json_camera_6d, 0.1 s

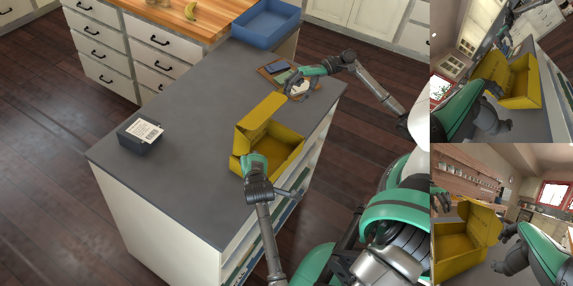R 287 -171 1283, -45 83 32, -88 -36 -31, 46, tips 15 16 125, 24 78 126, 6 77 126, -10 40 66, -21 39 60. L 115 94 1087, -13 34 93, -18 92 -36, 56, tips 15 -12 124, 24 -82 125, 7 -82 125, -10 -40 66, -22 -39 60. Base. Camera 1871, 0 -65 -76
{"right": {"position": [0.287, -0.171, 1.283], "rotation": [0.138, 0.423, -0.896, -0.882, -0.358, -0.305], "gripper": 0.046, "thumb": [0.015, 0.016, 0.125], "index": [0.024, 0.078, 0.126], "middle": [0.006, 0.077, 0.126], "ring": [-0.010, 0.040, 0.066], "little": [-0.021, 0.039, 0.060]}, "left": {"position": [0.115, 0.094, 1.087], "rotation": [0.975, 0.216, 0.057, -0.182, 0.916, -0.357], "gripper": 0.056, "thumb": [0.015, -0.012, 0.124], "index": [0.024, -0.082, 0.125], "middle": [0.007, -0.082, 0.125], "ring": [-0.010, -0.040, 0.066], "little": [-0.022, -0.039, 0.060]}, "base": [0.000, 0.000, 0.000]}

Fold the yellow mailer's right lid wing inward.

{"right": {"position": [0.277, -0.177, 1.286], "rotation": [0.104, 0.289, -0.952, -0.887, -0.406, -0.220], "gripper": 0.046, "thumb": [0.015, 0.016, 0.125], "index": [0.024, 0.078, 0.126], "middle": [0.006, 0.077, 0.126], "ring": [-0.010, 0.040, 0.066], "little": [-0.021, 0.039, 0.060]}, "left": {"position": [0.138, 0.084, 1.103], "rotation": [0.952, 0.293, 0.088, -0.227, 0.869, -0.440], "gripper": 0.055, "thumb": [0.015, -0.012, 0.124], "index": [0.024, -0.082, 0.125], "middle": [0.007, -0.082, 0.125], "ring": [-0.010, -0.040, 0.065], "little": [-0.021, -0.039, 0.059]}, "base": [0.000, 0.000, 0.000]}
